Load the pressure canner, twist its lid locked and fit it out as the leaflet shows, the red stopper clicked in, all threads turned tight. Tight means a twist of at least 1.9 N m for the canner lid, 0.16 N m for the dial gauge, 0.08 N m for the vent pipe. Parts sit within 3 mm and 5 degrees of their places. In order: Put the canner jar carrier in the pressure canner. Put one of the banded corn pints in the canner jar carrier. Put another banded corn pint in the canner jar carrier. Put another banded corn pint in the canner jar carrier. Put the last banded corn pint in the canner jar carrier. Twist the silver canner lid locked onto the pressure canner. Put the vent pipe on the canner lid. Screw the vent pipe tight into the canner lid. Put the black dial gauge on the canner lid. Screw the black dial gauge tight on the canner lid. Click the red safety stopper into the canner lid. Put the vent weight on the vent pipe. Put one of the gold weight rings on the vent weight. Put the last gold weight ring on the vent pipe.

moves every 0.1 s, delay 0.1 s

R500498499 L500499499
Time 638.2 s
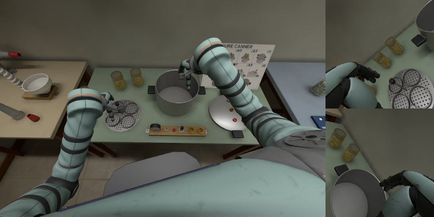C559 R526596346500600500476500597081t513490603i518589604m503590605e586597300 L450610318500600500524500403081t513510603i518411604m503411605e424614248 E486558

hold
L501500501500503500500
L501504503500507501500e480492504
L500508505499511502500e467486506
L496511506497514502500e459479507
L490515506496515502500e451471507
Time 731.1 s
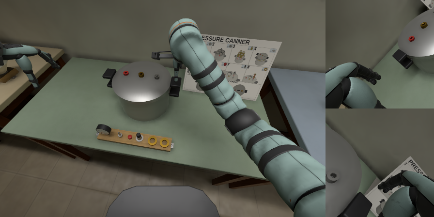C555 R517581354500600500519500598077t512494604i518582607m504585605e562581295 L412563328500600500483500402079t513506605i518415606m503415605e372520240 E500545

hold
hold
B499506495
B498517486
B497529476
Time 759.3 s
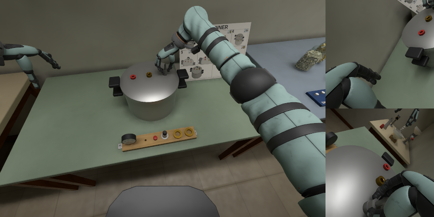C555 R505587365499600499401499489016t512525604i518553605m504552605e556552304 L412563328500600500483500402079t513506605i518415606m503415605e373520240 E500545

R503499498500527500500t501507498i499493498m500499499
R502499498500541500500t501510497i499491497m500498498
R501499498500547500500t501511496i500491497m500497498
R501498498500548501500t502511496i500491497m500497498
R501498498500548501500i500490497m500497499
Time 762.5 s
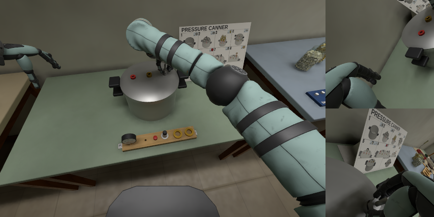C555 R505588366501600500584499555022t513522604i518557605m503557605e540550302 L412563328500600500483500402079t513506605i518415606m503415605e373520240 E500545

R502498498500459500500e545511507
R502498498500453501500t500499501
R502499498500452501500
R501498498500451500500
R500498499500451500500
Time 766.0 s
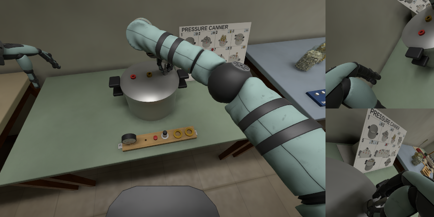C555 R505587366500600500586500551014t512526605i518554605m503552605e541548302 L413563328500600500483500402079t513506605i518415606m503415605e373520240 E500545

R502498497t501498500i500503500m500503500
Rt501498500m500503500
Ri499500500
Rt500498500m500502500
Ri499500500
R501499498501499500500i500501500
R501499498501495500500t500499500
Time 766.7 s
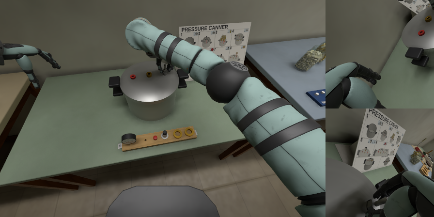C555 R505587366501600500587500550021t513523605i517556605m503556605e539547302 L412563328500600500483500402079t513506605i518415606m503415605e372520240 E500545

R502498498500489500500i501501500
R502498498500474500500
R502498498499461501500
R502498498499456501500
R502498498500454500500
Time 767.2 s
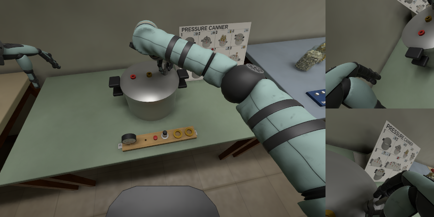C555 R505587365500600500562500579022t513522605i518557605m503556605e553551304 L412563328500600500482500402079t513506605i518415606m503415605e373520240 E500545

R501498499500454500500
R501499499500454501500
R501499499500454501500
R501498499500454501500t500503500i500498500m500497500
R501498499500454501500t500506500i500496500m500495500
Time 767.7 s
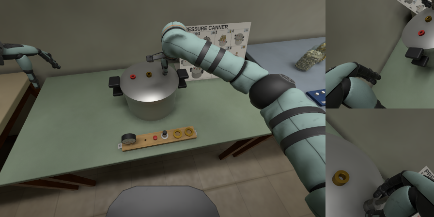C555 R505588365501600500479500598022t513522605i518557605m503556605e572557303 L412563328500600500483500402079t513506605i518415606m503415605e372520240 E500545

R501498500500456501500i500496500
R501498500500469501500t500505500i500495500m500495500
R501498499500484501500t500501500i500499500m501500500
R501499499500497500500t500507498i500497499m501499499
R501499499500510500500t501513495i499493497m501497498
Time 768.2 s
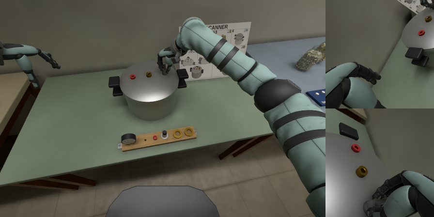C555 R505587365499600500424499565014t513526605i518553606m503551605e575560302 L412563328500600500483500402079t513506605i518415606m503415605e372520240 E500545

R501498498500526500500t501517494i499490497m500496498
R501498499500539500500
R501498499500545500500t503515495m500495498
R501498499500546500500i500490497
R501498499500546500500
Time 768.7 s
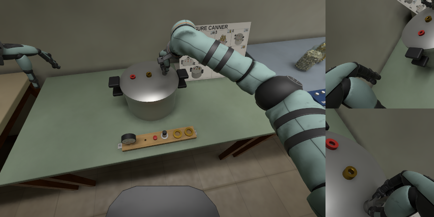C555 R505588365500600500467500595011t512529604i518553605m503551604e574557303 L412563328500600500483500402079t513506605i518415606m503415605e372520240 E500545

R501498499500546500500m500496499
R501498499500546500500
R501498499501546500500
R501498499501546500500
R501498499500544500500t502512496i499493497m500498499
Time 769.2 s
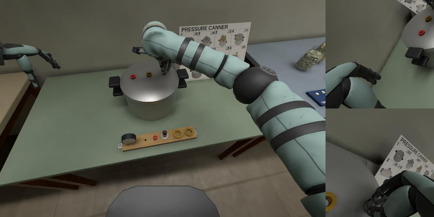C555 R505588365500600500552500585010t512528604i519552605m503550604e556552304 L412563328500600500483500402079t513506605i518415606m503415605e372520240 E500545

R502498499500531500500t501504499i500498499m500499500
R502498498501517499500t501500500i500501500m500501500
R502498498501508500500t501499500i500502500m500501500
R502498498500502500500t501499500i500502501m500502500
Rt501498500i500503500m500503500
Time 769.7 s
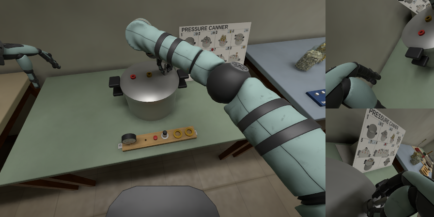C555 R505587366501600501587499550013t512526605i519553605m503551605e540548302 L413563328500600500483500402079t513506605i518415606m503415605e373520240 E500545

Rt501497500i500504500m500504500
Ri500502500
Rm500502500
Rt500499500m500502500
Ri499500500
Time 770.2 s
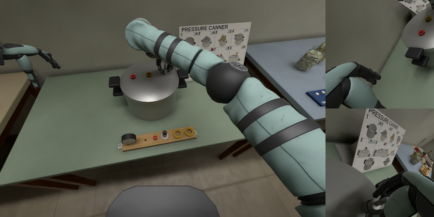C555 R505587366501600500587499550021t512522605i519557606m503555605e539548302 L412563328500600500483500402079t513506605i518415606m503415605e372520240 E500545

Rt500499500m500502501
R501499498500495501500
R501499498500488501500
R502498498500474500500
R502498498500461500500e544508507
R503498498500455500500
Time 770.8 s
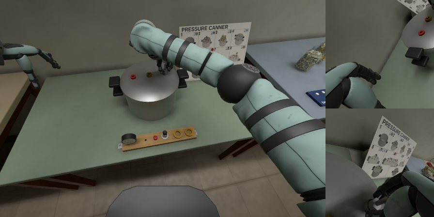C555 R505588365500600500568500573023t512522605i518557605m503557606e548550303 L412563328500600500482500402079t513506605i518415606m503415605e373520240 E500545

R502498498500453500500
R501498499500453501500
R501498499500453501500
R501498499500453500500
R501498500500453500500t500504500i500497500m500496500
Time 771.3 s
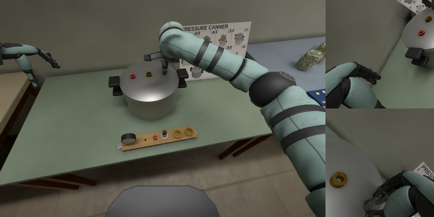C555 R505587365500600500486500599023t512522605i518557605m503557606e570555303 L412563328500600500483500402079t513506605i518415606m503415605e372520240 E500545

R501498500499453501500t500506500i500494500m500494500
R502498500499456501500
R502498500500469501500t500502499i500498499m500499499
R501498499500484501500t500505498i500497498m500499499
R501498499500497501500t501512496i499493497m500497498
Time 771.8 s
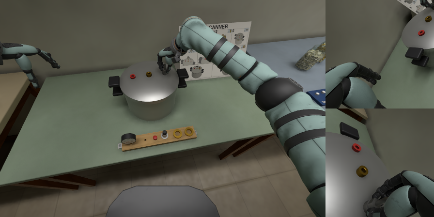C555 R505587365500600500423500564015t513525605i518553605m503552605e576559302 L412563328500600500483500402079t513506605i518415606m503415605e372520240 E500545

R501498499500509501500t501516494i499490497m501496498
R501498499500526500500t501515495
R501498499500540499500
R501498499500545500500m500496498
R501498500501547500500
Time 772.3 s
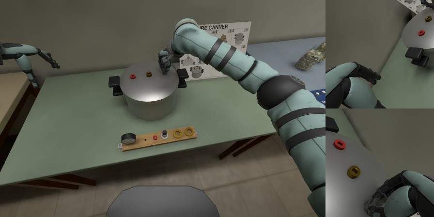C555 R505587365500600500457500590012t513528604i518552605m504552604e576557302 L412563328500600500483500402079t513506605i518415606m503415605e372520240 E500545

R502498499501547500500
R502498499500547500500
R502498499500547500500
R502498499500547500500
R502498499501547500500
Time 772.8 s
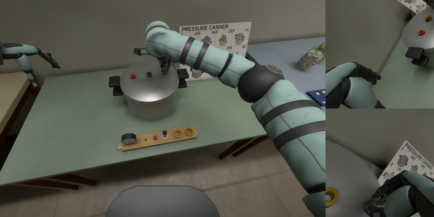C555 R505587365500600500544500590011t513528604i518551605m504551604e562552304 L412563328500600500483500402079t513506605i518415606m503415605e373520240 E500545

R502498498501544500500t500511497i500494498m500497499
R503498498501532500500t500504499i500498499m500499500
R503498498500518499500t500499500i500501500m500501500
R503498497500507500500t500499500i500502500m500502500
R502498497t500499500i500503500m500502500
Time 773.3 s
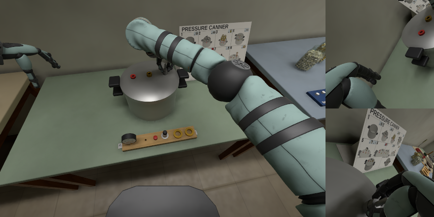C555 R505587365501600500586499550014t513526604i518552605m503552604e540547302 L413563328500600500483500402079t513506605i518415606m503415605e373520240 E500545

Rt500498500i500503500m500503500
Rm500502500
Rt500499499
hold
Rt500499500m500501500
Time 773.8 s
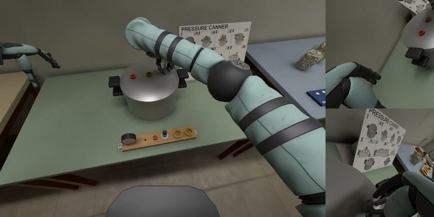C555 R505587365500600500586500550019t513523604i518556605m503555604e540547302 L412563328500600500483500402079t513506605i518415606m503415605e372519240 E500545

R502499498500496500500i500501500
R502499498500488500500m500502501
R501498498500474500500t499499501
R502498498500461500500
R502499498500456501500
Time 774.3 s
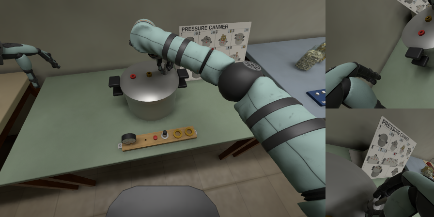C555 R505587365501600500568499573022t513522605i518556605m503557605e548549304 L412563328500600500482500402079t513506605i518415606m503415605e373520240 E500545

R502499498500455501500
R501498499500455500500e538507498
R500498499500454500500
R500498499500454501500
R502498499500454501500t500505499i499498500m500497500
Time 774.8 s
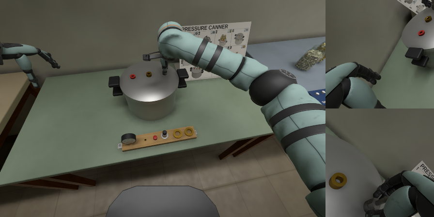C555 R505587365501600500488500599023t512522605i518556605m503557605e570554304 L412563328500600500483500402079t513506605i518415606m503415605e372520240 E500545

R502498500500454501500t500507499i499496500m500495500
R502498500500457501500t500506500m500495500
R501499499500470501500t500504500i500496500m500495500
R500499499500484500500t500503499i500498499m500499499
R500499499500497500500t501512495i500492497m500497498
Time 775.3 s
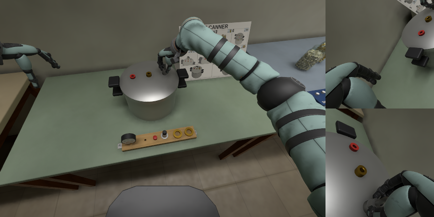C555 R505587365500600501426499567014t513527605i517554605m503552606e577558302 L412563328500600500483500402079t513506605i518415606m503415605e372520240 E500545

R501499498500509500500t502520491i500488495m500495497
R501498498499525500500t503522491i500487495
R500498499500539500500t503520492m501495498
R500498499501545500500i499487496
R500498499500546500500
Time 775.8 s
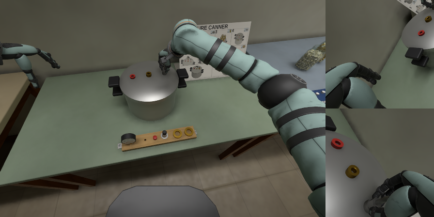C555 R505588365500600500460500592010t511529603i519552604m503550604e576556302 L412563328500600500483500402079t513506605i518415606m503415605e372520240 E500545

R500497499500546500500t505519493
R501498499501546500500
R501498499501546500500
R501498500500546500500t507519492
R501498500500546499500
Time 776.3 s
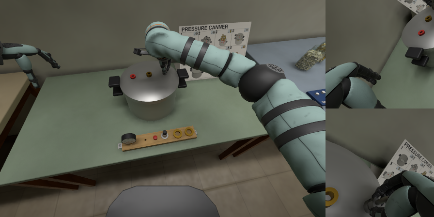C555 R505588365499600500544500590009t509530603i519551605m504551604e562551305 L412563328500600500483500402079t513506605i518415606m503415605e372520240 E500545

R502497499500544499500t508515495i498491497m500496499
R502497498500531499500t504505499i499498499m500498499
R502498498501518499500t502499500i500501500m500500499
R502498498501508500500t502499500i500502500m500501499
Rt503498500i500503500m500502500
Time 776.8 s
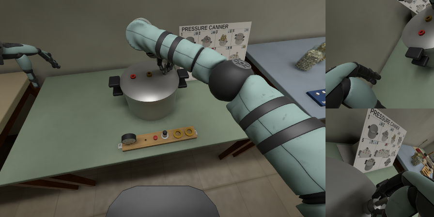C555 R505588365501600500586499550011t505528603i519552605m504551604e541546302 L413563328500600500483500402079t513506605i518415606m503415605e373520240 E500545

Rt503498500i500503500m500503500
R501498498t503497500i500504500m500503500
Rm500502500
Rt502498500i501500500
Rt501500500i500499500
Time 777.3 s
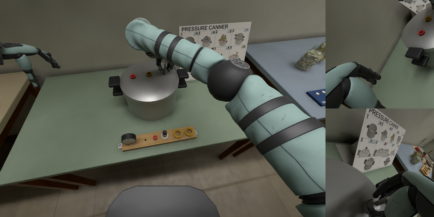C555 R505587365501600500587499550019t508524603i519556605m504555604e540546302 L412563328500600500483500402079t513506605i518415606m503415605e373520240 E500545

R502498498500499500500t500499500
R502498498500495500500t502499501m500501501
R501498498500489500500
R501499498500475500500i500501500
R502499498500461501500t503502501i499500501m499498501
R502498498500456501500t502505500i499497500m499496500
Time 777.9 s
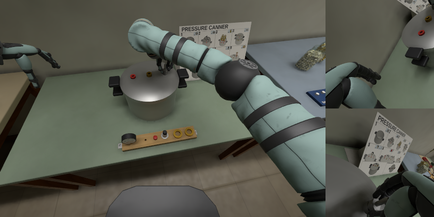C555 R505587366501600500574499567020t510523604i519555605m504556605e548548304 L412563328500600500482500402079t513506605i518415606m503415605e373520240 E500545

R502498498500457500500t502505500i499497500m500495500
R501499498500469500500t501505500i500495500m500495500
R501498499500484501500t501500500i500501500m501500500
R500498499500497501500t501508498i499495499m500499499
R500499499500509500500t501517494i499490496m500496498
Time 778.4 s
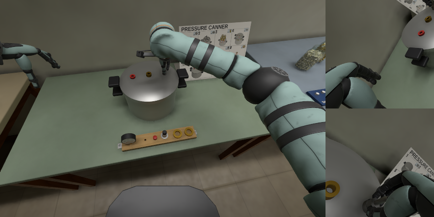C555 R505587365500600501520499598014t513526605i518554606m504551606e565553304 L412563328500600500482500402079t513506605i518415606m503415605e372520240 E500545

R501499499499522500500t501516495
R501498499500533500500t501517494i500490496m500495498e468490500
R501498499500537500500t502517493i500489496
R501498499500538500500t504514495i499492498m500498499
R502498499500538500500t506514495i499492498m500497499
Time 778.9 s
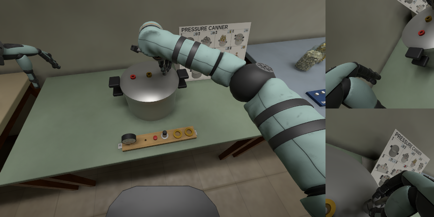C555 R505588366500600500560500580009t509529604i518551604m503550604e554550304 L412563329500600500483500402079t513506605i518415606m503415605e372520240 E500545

R502498499501536499500t506510497i499495498m500498499
R502498498501526499500t504503499i500499499m500499499
R502498497501516500500t503499501i500501500m500499500
Rt503498501i500502500m500501500
R502498497500502500500t504498501i500503500m500501500
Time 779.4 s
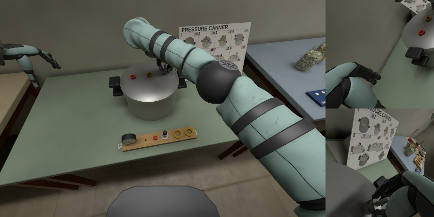C555 R505588366501600500593499536011t504528603i519551604m503551605e532545299 L412563328500600500483500402079t513506605i518415606m503415605e373520240 E500545

Rt504498500i500503500m500502500
Rt503497500i500503500m500503500
Rt502498500
R502496498i500501500 Lt500499500m500501500
R503490497t502498500m500502500 L505499497500502500500t500496501
